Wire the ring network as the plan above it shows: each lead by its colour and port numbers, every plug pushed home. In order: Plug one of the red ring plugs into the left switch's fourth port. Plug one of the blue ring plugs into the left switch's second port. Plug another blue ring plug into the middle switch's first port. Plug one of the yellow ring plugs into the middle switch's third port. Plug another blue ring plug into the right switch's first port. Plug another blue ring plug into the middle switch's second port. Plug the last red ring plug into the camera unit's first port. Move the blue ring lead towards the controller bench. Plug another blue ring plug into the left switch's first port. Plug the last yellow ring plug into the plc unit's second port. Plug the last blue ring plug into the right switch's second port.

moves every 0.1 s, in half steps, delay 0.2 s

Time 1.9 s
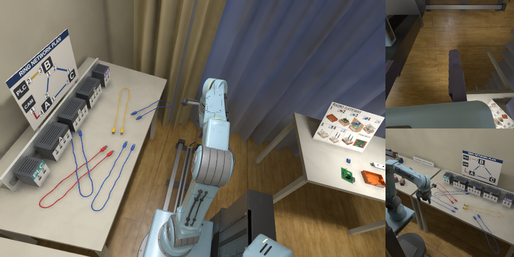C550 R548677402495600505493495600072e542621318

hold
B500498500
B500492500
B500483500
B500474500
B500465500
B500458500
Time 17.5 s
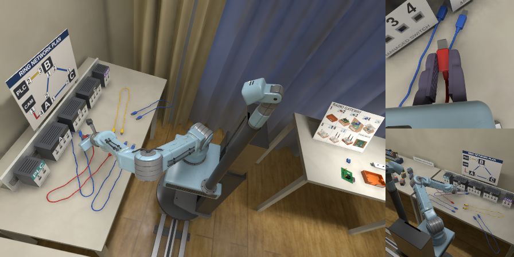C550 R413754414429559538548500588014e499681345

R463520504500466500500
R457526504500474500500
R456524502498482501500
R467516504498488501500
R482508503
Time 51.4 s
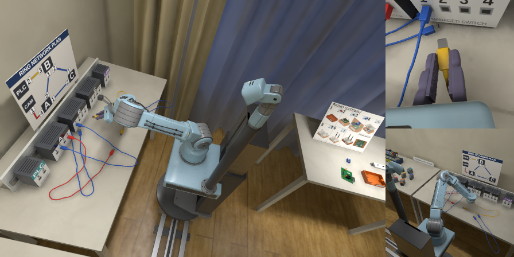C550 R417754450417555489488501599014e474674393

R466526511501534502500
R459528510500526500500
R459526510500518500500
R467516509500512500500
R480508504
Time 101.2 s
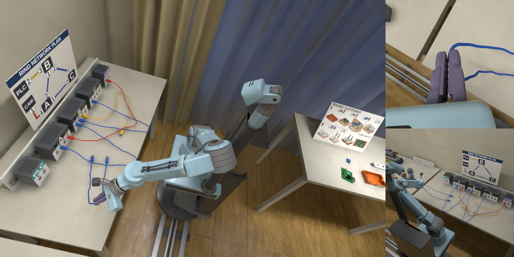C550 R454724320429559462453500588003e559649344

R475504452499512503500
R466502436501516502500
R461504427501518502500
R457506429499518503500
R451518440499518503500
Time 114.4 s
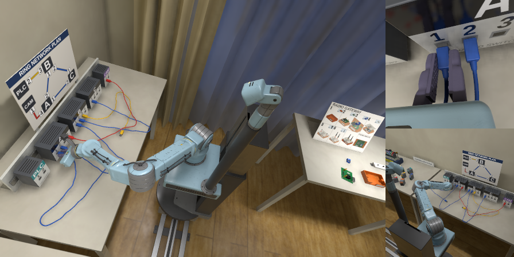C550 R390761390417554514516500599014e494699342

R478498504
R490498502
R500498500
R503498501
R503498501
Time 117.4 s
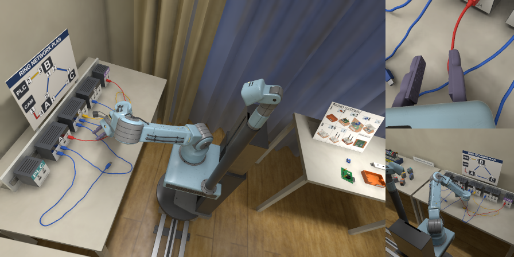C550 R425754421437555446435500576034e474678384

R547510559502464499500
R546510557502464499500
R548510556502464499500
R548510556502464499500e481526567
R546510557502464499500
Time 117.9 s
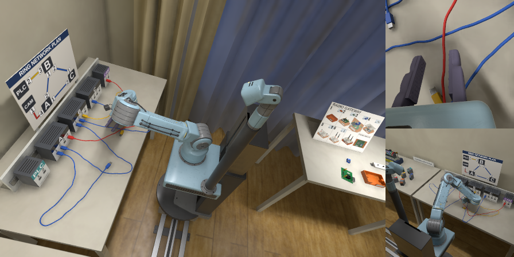C550 R438756437459556429413500550034e468681406

R541516549501464497500
R533524534502466499500
R522526517502472499500e492524529
R511524506500480500500e496516517
R503514501500490500500e497512508
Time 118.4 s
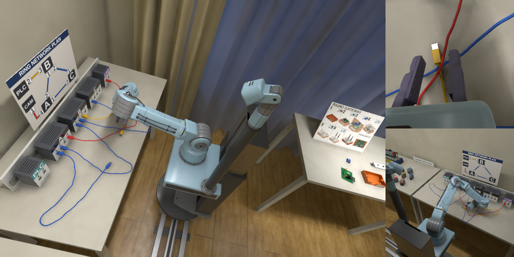C550 R448761448483558420402500520034e465689419

R499508498e498504501
hold
R500500500500500500500
hold
R502502493500500500497
R503510480
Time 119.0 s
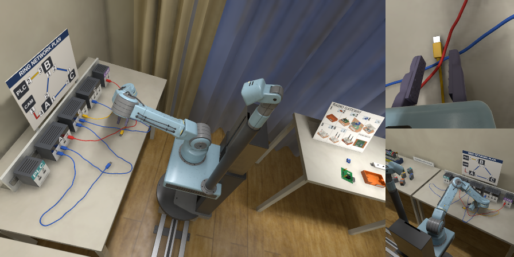C550 R449763448487557419401500516034e464690421

R505518464500502500492
R509524451500504500500
R508530454500504500500
R505534470
R502530489
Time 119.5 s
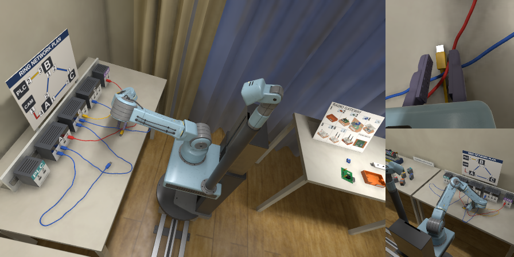C550 R450768439486557419402500517024e463692412

R501522502
R503512512
R505504517
R503502518
R501504514
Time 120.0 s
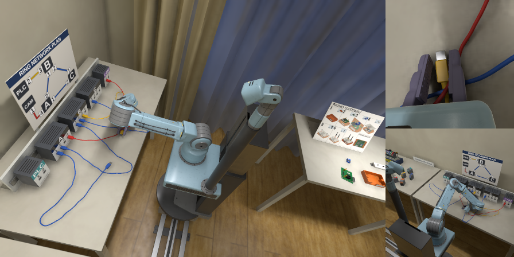C550 R451773438485557419402500518024e462696413

R501504508
R501502504
R501502504502502499476
hold
hold
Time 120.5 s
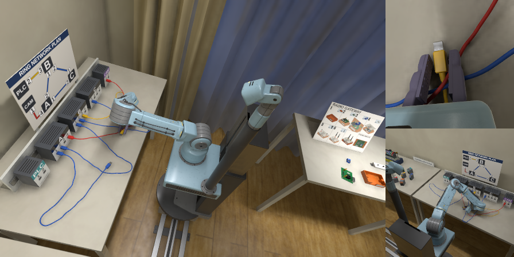C550 R451773441485557419402500518024e462697415

hold
hold
hold
hold
hold
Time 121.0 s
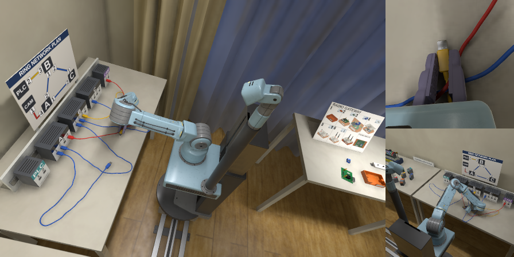C550 R451773441484557420402499519014e462697415

R501492502501502497500
R501480502501506497500
R490458497500512500500
R479440489500518500500
R466432473500526500500e524438463
R453436456500530500500
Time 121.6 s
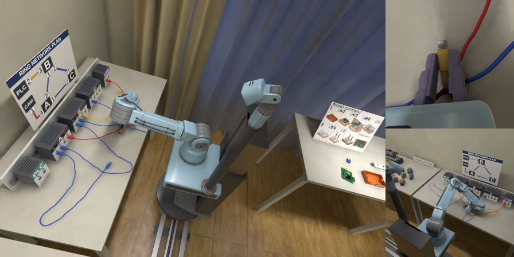C550 R450767441479558421403500525014e465688413

R447452435500532500500
R444466419502536499500
R448480411504536499500
R449486408502536499500e541486385
R449490408502538499500
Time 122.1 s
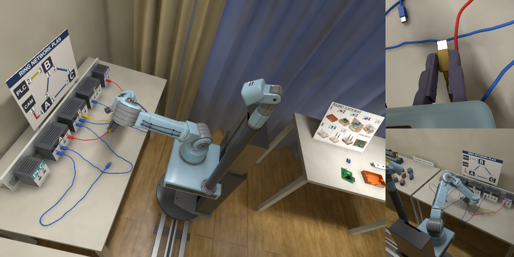C550 R436754424458559431415500553014e474676391

R446492407502540499500
R450494410502538499500
R453496418500538500500
R455498419500538500500e561524399
R456500421500538500500e563534402
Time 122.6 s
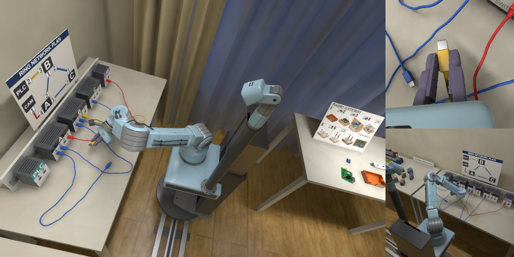C550 R422751400437561451438500579014e488676361

R453504419500538500500
R456506425499538503500
R458506426499538503500
R459508428501538502500
R458510431501538502500
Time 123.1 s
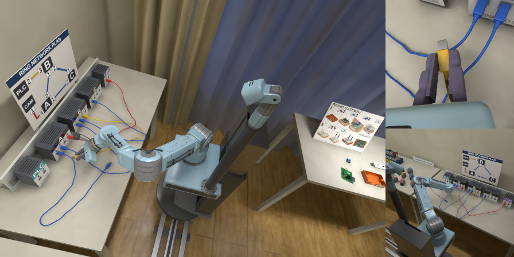C550 R411752378423560476470500595014e504685339

R457512435501538502500
R455520451501538502500
R454528471500534500500
R451530491500526500500
R454526503500520500500
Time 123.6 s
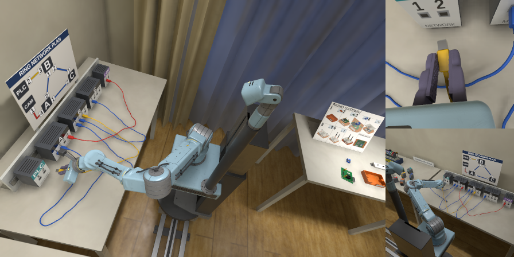C550 R399755362419558504505500600014e509691333

R466518507
R479506506500504500500
hold
R496502500
hold
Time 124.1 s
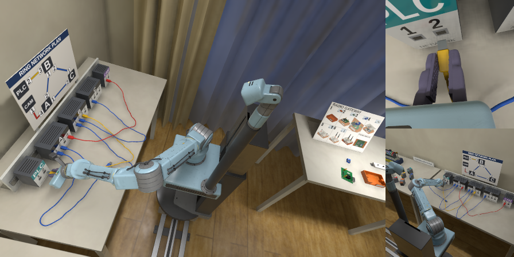C550 R390760363420558514518500598014e501691339

hold
R494502502500498500500
R488502503
R486502503500498500500
R487500501
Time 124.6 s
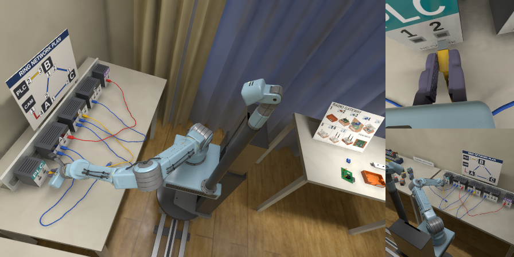C550 R389761363420558514517500599014e500692340

R489500500
R488500503
R482500503
R477500502
R474500504
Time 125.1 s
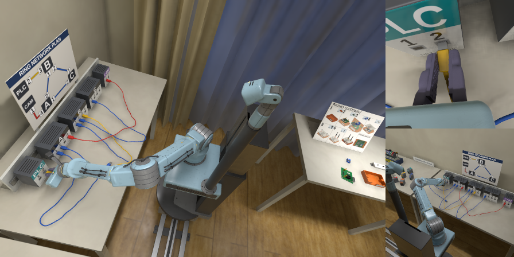C550 R386760363420558513516500599014e497691342

R467502504
R469502503
R477502502
R489502500
R500500500
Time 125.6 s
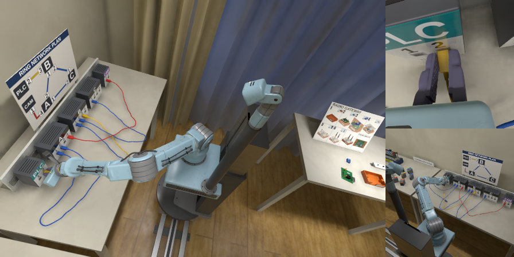C550 R385760364421560513515500599014e495688346

R502500499
hold
hold
R500500500500500500500
hold
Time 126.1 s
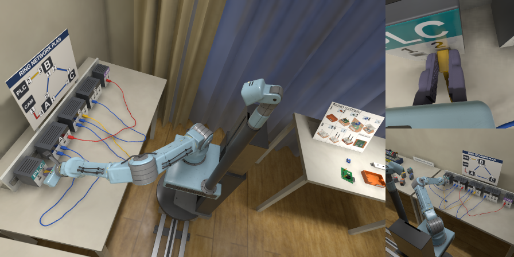C550 R385760364420559513516500599014e496690344

hold
hold
R500500500
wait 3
R500500500500500500510
R500500500500500500506
hold
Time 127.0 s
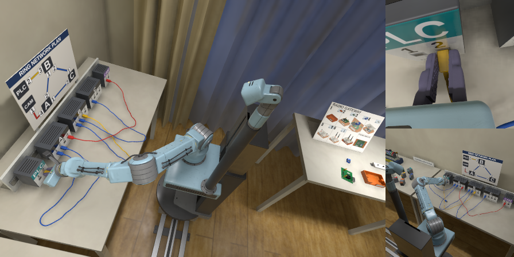C550 R385760364420559513516500599014e496690344

hold
R502498499
R506492498501500502500
R514482497500504504507
R527464498499510503500
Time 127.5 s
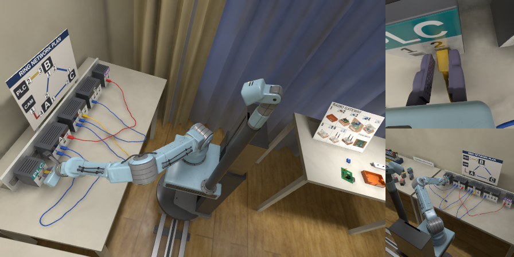C550 R385760364420559513516500599021e496690343

R543452500499516503513
R563454507500522506500
R578470512500526511500
R586488518501530514500
R588500521502532516500
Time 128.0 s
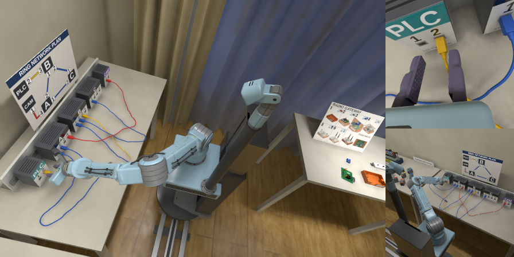C550 R398750365420554525531502595034e510682337

R580506522503534514500
R569508522503538507500
R559510520501540504500
R551510514500538500503
R547510511501538497503
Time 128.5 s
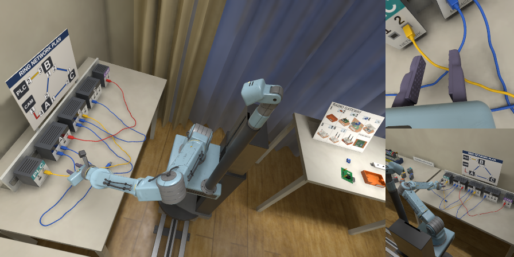C550 R419750370427545551559505581034e524685328

R544510513501538497503
R541510512499538496500
R539510511497538497500
R536508510496538495500
R535510508498538494500
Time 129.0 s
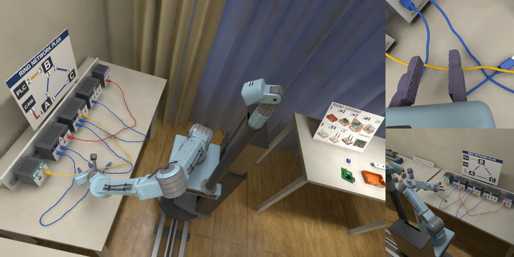C550 R430753373449547572583505555037e522679332

R536510510496538495500
R535510508496538495500
R533508507497536497500
R533508507495538498500e481510505
R533508507494538496500
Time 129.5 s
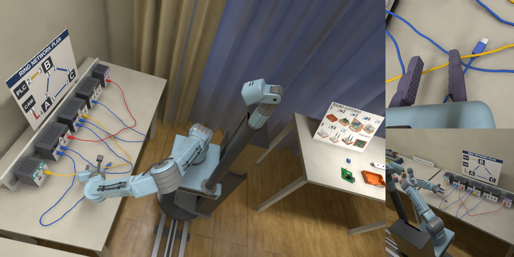C550 R440755375479551583597503523037e516680334

R530508505494536496500
R530510505495536498500
R529512504493536498500
R526518505495536498500
R519524505497532499500
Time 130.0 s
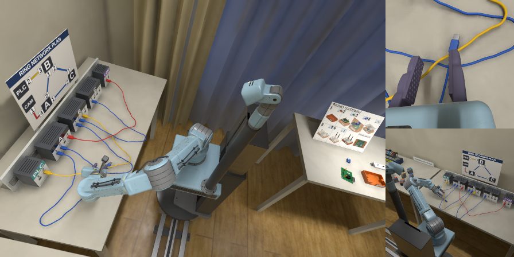C550 R448758377509556582599501489037e510681337

R512524504498524501500
R508520503498516501500
hold
hold
R500500500
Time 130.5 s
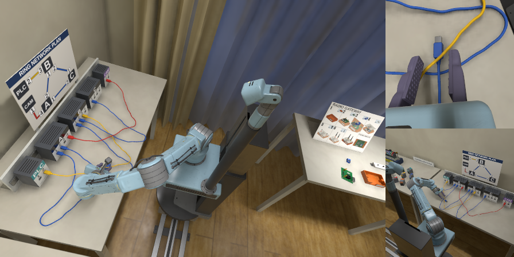C550 R452763378524558578595500470037e505685339

hold
R499502503500500500497
R500506511
R501510523500500500493
R500518539e491508504
R499524548500500500497e487510505
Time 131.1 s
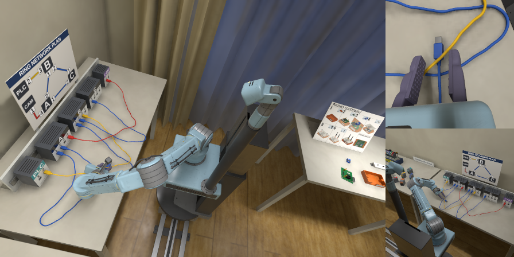C550 R451764380524558578595500470032e504685340

R500528543e484516504
R501528530
R501526513500500500500
R500522500
R497514493
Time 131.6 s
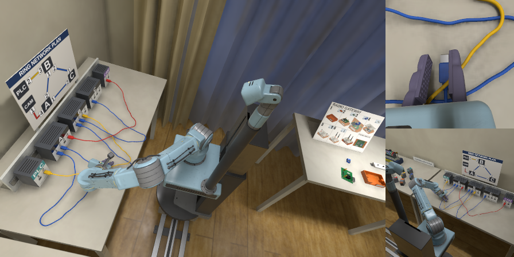C550 R452771390525558578595500470024e501689340

R495508487
R495502483
R495500483
R495500487
R497502493500500500476
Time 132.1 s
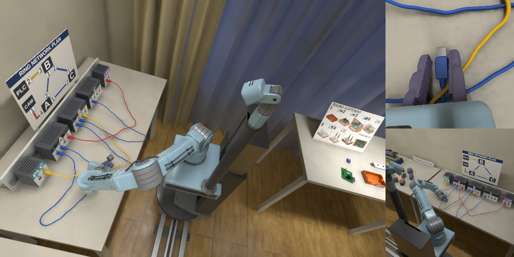C550 R451774387525558578595500470024e500691340

R499502496
R497500499
hold
hold
hold
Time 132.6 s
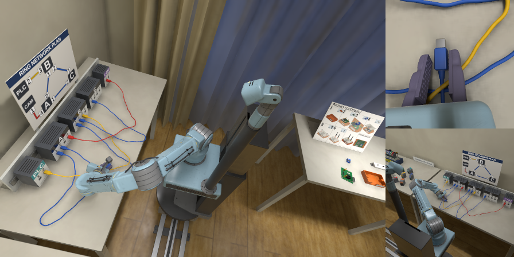C550 R450774385525558578595500470024e500692340

hold
hold
hold
R500490500500498500500
R498478501500494500500
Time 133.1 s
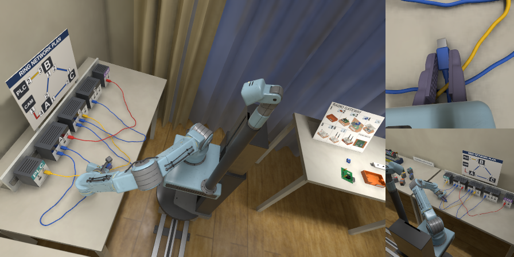C550 R450774385525558578595500470015e500691340

R491460506500488500500
R484444515500482500500
R476436533500476500500
R469438553498472501500e515446518
R468450573496470500500e508448525
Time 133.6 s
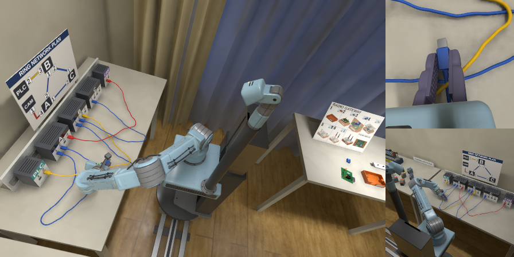C550 R447764387516558580598500480014e504682341

R472464588494470500500e499448535
R476478598491470499500e491452542
R478486603491468499500
R479488605491468499500
R478490603494466500500
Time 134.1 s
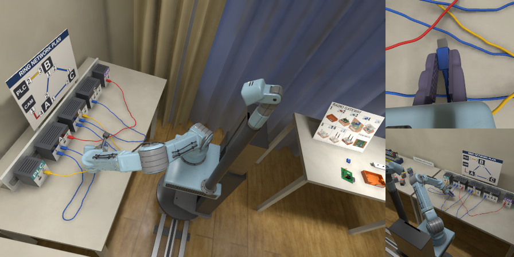C550 R440753409495562578600499507014e503669351

R477492601496464500500
R479494599496464500500
R479494599498464501500
R479498594501464502500
R479500590501462502500
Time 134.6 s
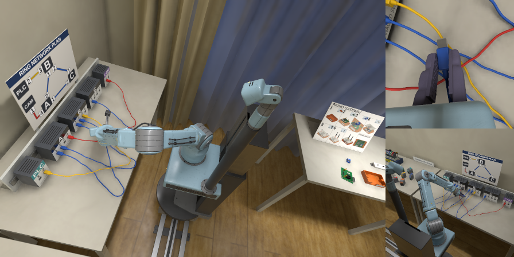C550 R434751437472567569592499539014e495663364

R479500588501462502500
R479502583501462504500e446548527
R479504579504462505500e444552537
R481504578505464507500
R482504576505464507500
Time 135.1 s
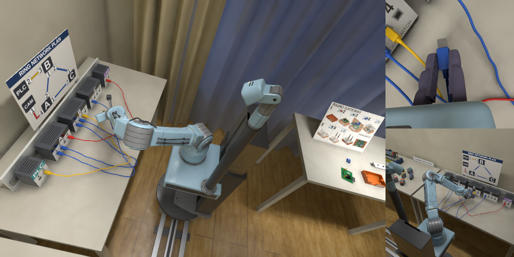C550 R429752461449565556574499567014e482674372

R482506574505462507500
R481506572505462507500
R481508567503462507500
R479512562501464508500
R470518550500466506500
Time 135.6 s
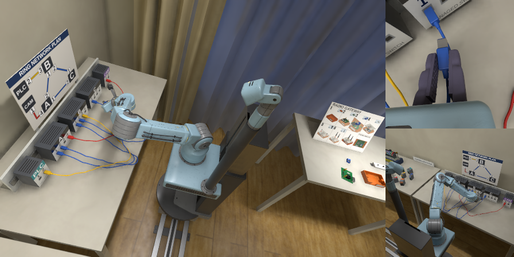C550 R424753481430560538547499588014e470682394

R462524534501468504500
R458528519501474502500
R459526510501482502500
R469516504500490500500
R482508503500496500500
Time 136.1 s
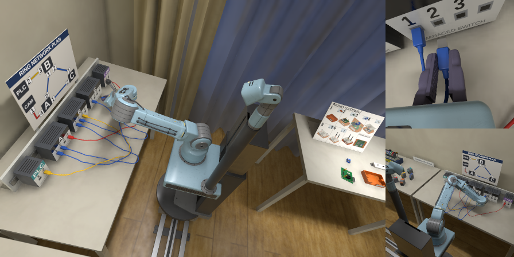C550 R415759491420557518521500598014e465688413

R492500501
hold
hold
hold
R496500501500498500500
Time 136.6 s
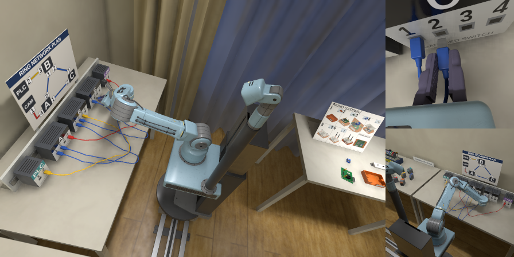C550 R411761492419557515518500598014e464690414

R490500502
R488500503
R487500501
R488500503
R486500503
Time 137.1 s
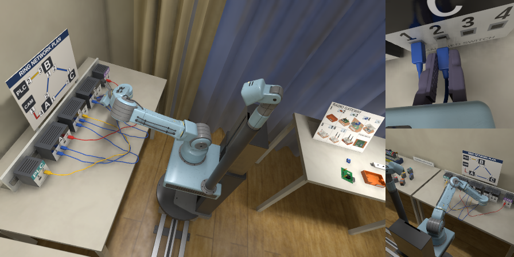C550 R409761492419557514517500598014e464690415

R484498502
R477498502
R474498504
R468500506499500503500
R470500505
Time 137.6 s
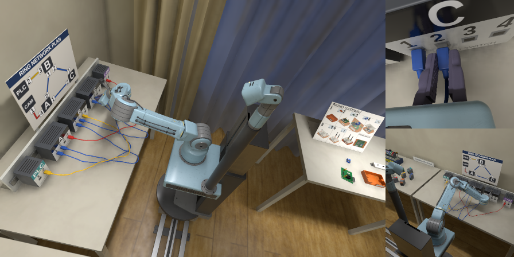C550 R407761492420558514517500599014e464691416

R479498502
R492498501
R502498499
R504498499
R504498499501500502500
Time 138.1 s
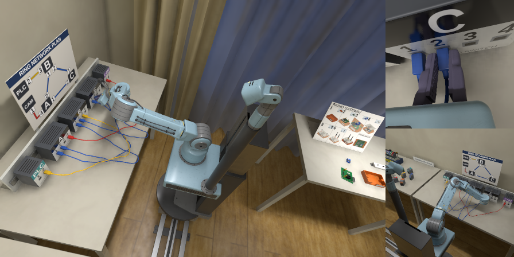C550 R406761492419558514517500599014e464691416

hold
hold
R500500500500500500500
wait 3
R500500500500500500510
R500500500500500500506
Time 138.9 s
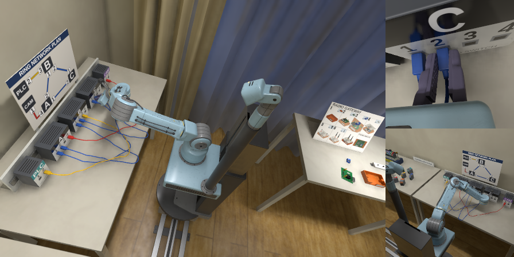C550 R406761492419557514517500599014e464691416

hold
hold
R502496499
R508490499
R516478498500500500506
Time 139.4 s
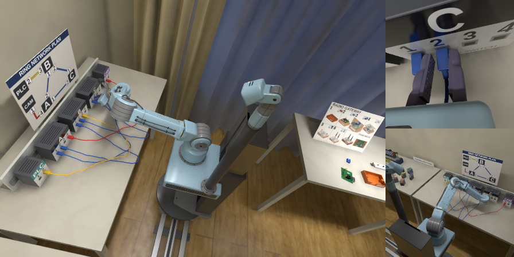C550 R406761493419557514517500599021e464691416

R526462496
R539448495500500500520
R553438492
R560436489500500500522
R567436489
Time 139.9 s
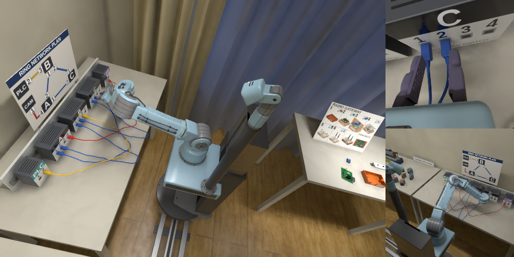C550 R415750491419557514517500599041e468680414

R568440488500500500520e534440487
R568444488e534444487
R558452490500500500510e532452489
R540466493e526466494
R524480495e516480496
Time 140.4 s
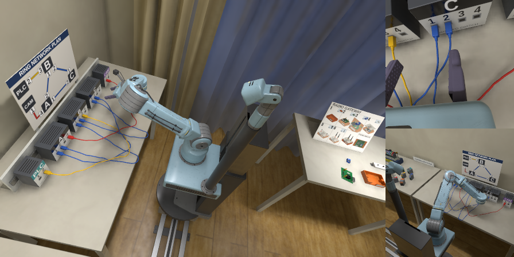C550 R432734488419557514517500599072e477664410

R510492498
hold
hold
hold
hold
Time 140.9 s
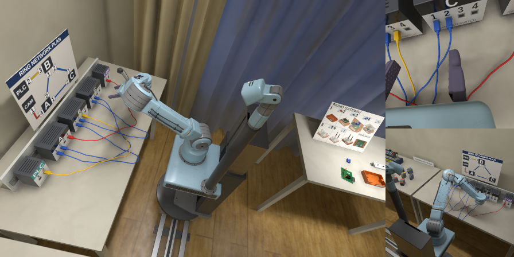C550 R436731488419557514517500599072e479661410

hold
hold
hold
hold
hold
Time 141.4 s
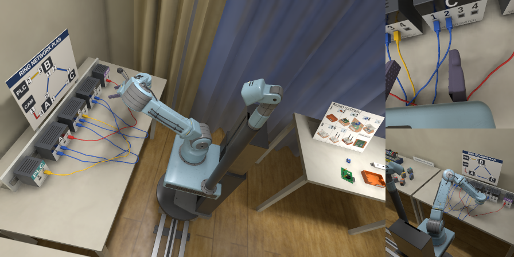C550 R435732488419557514517500599072e479661410

done
